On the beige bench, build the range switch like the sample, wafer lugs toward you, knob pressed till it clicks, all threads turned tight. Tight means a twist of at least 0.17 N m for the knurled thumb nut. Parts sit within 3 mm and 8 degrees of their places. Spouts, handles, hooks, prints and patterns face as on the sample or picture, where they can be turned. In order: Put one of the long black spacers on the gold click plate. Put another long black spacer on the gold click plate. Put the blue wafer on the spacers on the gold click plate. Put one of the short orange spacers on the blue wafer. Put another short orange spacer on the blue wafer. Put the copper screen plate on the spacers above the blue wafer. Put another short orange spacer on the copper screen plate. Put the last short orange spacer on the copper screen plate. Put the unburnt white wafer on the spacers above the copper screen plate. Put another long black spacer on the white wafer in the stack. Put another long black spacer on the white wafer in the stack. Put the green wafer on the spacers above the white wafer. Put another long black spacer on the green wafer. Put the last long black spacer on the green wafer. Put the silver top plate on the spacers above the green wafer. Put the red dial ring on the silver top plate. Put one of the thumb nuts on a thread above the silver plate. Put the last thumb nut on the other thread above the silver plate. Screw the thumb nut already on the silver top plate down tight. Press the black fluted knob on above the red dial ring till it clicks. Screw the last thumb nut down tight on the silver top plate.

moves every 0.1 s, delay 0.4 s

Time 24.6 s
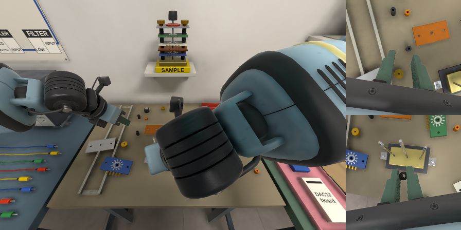C543 R499573297483586547594500533013e581511290 L455585334522587544589500455028e377529272 E500543

hold
hold
hold
R498501502 L499503501
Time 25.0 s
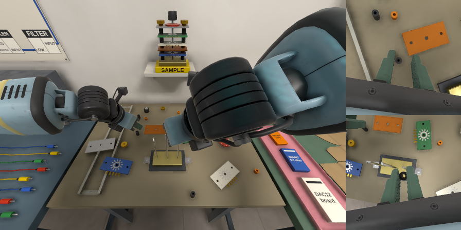C543 R505567305483587547594500535013e590511287 L462596338525586544587500451028e383533278 E500543

R497503505 L499506501
R497504506 L498511501
R498504506 L498515501
R499506503 L498516501
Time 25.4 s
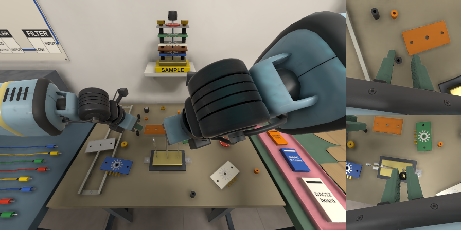C543 R505567305483587547594500535013e590511287 L462596338525586544587500451028e382533278 E500543

R499509501 L499515500
R500512500e499503502 L500511500
R500516500e499506503 L500507500500500500472
R500526499e496511505 L500503500
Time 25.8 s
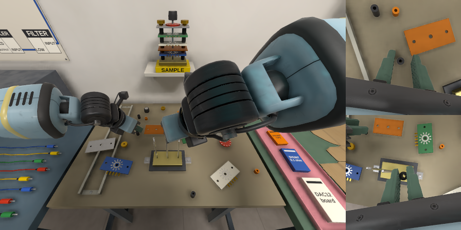C543 R504569308483587547594500535013e589512288 L461601338525586544587500451028e382536278 E500543

R500537499
R500543500
R500544500
R500538499e496523507
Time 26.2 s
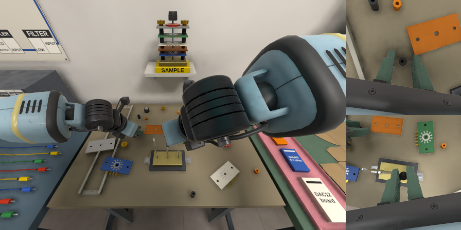C543 R504574308483587547594500535013e589514289 L461606338525586544587500451026e383538279 E500543

R500529499501500501500e496517505
R500518500
R500511500
R500507499
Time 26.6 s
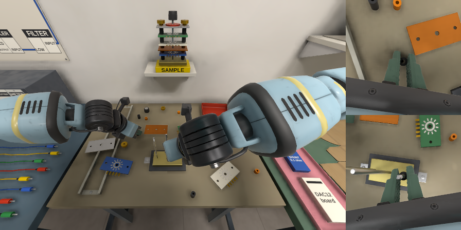C543 R504593308483587547594500534013e586526293 L461606338525586544587500451012e383538278 E500543

hold
hold
R500501499499500499511
hold
